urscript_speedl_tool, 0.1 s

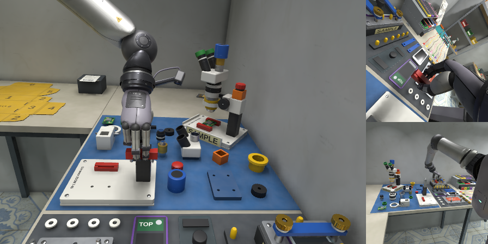R -62 247 392, 0 100 0, 7 0 -100, 14, tips 11 26 104, 20 53 105, 5 53 105, -9 36 47. Base. Camera 413, 3 42 91, 100 -7 0

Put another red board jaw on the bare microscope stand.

speedl(in_tool([-0.168, -0.110, 0.069, 0.00, 0.00, 0.09]), a=5)
rq_move(254)
set_thumb([0.000, 0.000, 0.000])
set_index([0.000, 0.000, 0.000])
set_middle([0.000, 0.000, 0.000])
set_ring([0.000, 0.000, 0.000])
set_base([0.000, 0.000, 0.00])
